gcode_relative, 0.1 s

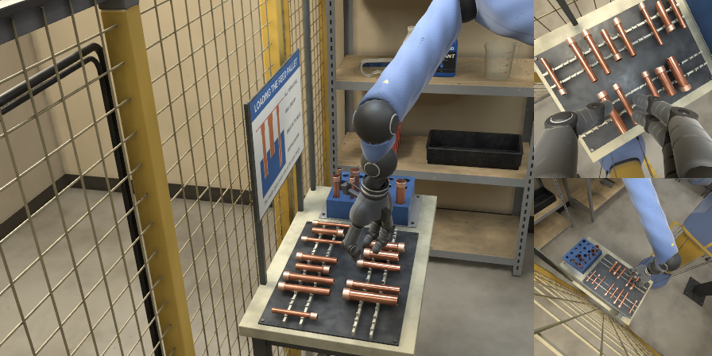R 678 -97 139, 19 -13 -97, -29 -95 7, 31, tips 0 -27 177, 15 26 178, -15 26 178. Base. Camera 140 1022 976, 52 -72 -46, -83 -55 -7

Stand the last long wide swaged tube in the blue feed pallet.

G91 G1 X0.7 Y14.1 Z-7.3 A-3.1 B3.0 C7.0 S30.6
